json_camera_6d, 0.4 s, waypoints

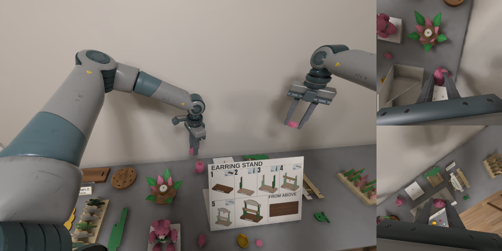R 445 -8 611, 0 80 60, 80 36 -48, 38. L 28 124 726, 1 80 60, -40 -55 74, 29. Base. Camera 746, 0 -80 -60
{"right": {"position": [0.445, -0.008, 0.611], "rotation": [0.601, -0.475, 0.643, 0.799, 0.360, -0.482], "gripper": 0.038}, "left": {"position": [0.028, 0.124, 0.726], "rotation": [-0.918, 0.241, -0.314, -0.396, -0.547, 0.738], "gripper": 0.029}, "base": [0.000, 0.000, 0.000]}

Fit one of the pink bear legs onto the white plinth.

{"right": {"position": [0.444, -0.008, 0.610], "rotation": [0.601, -0.476, 0.641, 0.799, 0.359, -0.483], "gripper": 0.029}, "left": {"position": [0.028, 0.124, 0.726], "rotation": [-0.918, 0.242, -0.313, -0.395, -0.547, 0.738], "gripper": 0.000}, "base": [0.036, -0.032, 0.029]}
